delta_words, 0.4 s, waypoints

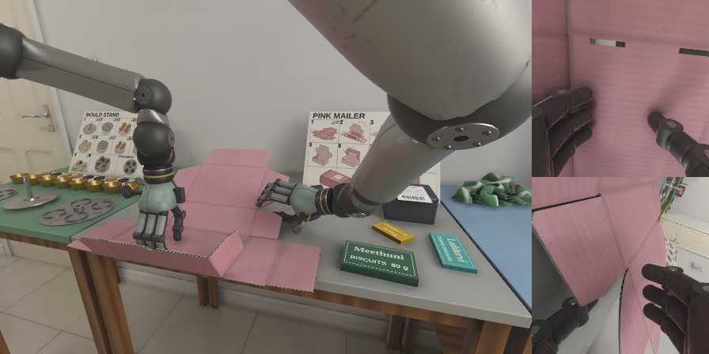R 8 286 633, -77 31 56, -47 -87 -16, 44, tips 0 -32 144, 23 30 146, 0 30 146, -23 30 147. L -228 320 523, -1 100 -3, 26 3 96, 55, tips 0 37 145, 23 -36 146, 0 -35 147, -23 -36 147. Base. Camera 1121, -1 31 95, 100 2 0

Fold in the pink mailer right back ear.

R left 9 down 15 near 40 tipnear 2 ccw 10 tipright 24 open 1t500500500i500500500m500500499r500500500 L left 2 down 10 near 2 tipnear 2 tipleft 1 open 4t500505501i500500500m500500500r500500500 B500500500
